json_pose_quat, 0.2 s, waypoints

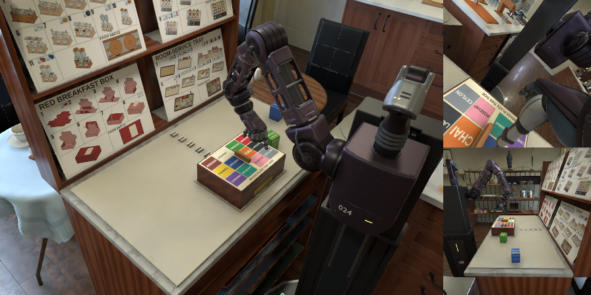R -40 -402 211, 1 -1 -100, 10 100 -1, 57, tips 13 -8 104, 12 87 105, 5 36 62, -8 34 54, -18 32 50. Base. Camera 836 63 994, -63 -44 -64, -59 81 3
{"arm": {"position": [-0.040, -0.402, 0.211], "rotation": [0.004, 0.048, 0.999, -0.006], "gripper": 0.057, "thumb": [0.013, -0.008, 0.104], "index": [0.012, 0.087, 0.105], "middle": [0.005, 0.036, 0.062], "ring": [-0.008, 0.034, 0.054], "little": [-0.018, 0.032, 0.050]}, "base": [0.000, 0.000, 0.000]}

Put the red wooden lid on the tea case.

{"arm": {"position": [-0.039, -0.398, 0.217], "rotation": [-0.001, 0.044, 0.999, 0.000], "gripper": 0.056, "thumb": [0.012, -0.007, 0.104], "index": [0.012, 0.086, 0.105], "middle": [0.005, 0.037, 0.062], "ring": [-0.008, 0.034, 0.056], "little": [-0.017, 0.032, 0.049]}, "base": [0.000, 0.000, 0.001]}
